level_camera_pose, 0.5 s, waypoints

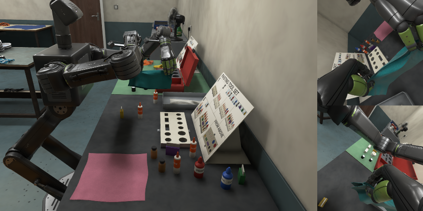R -128 375 1169, 6 100 0, -2 0 100, 3, tips 15 42 122, 21 60 124, 4 61 124, -12 58 122, -28 60 109. L 51 374 1183, 16 99 1, -3 0 100, 0, tips 16 -44 122, 20 -60 125, 4 -59 125, -12 -56 122, -27 -57 109. Base. Camera 620, 1 44 90, 100 -2 0
R468594542506600500498500600003t500500500i500500500m500500500r500500500l500500500 L513594546516599501497500600000t500500500i500500500m500500500r500500500l500500500 B500500500

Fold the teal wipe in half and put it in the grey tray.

R468594542506600500498500600000t501504499i500496499m500499499 Lt500495498i501504499m500502499 B571560503
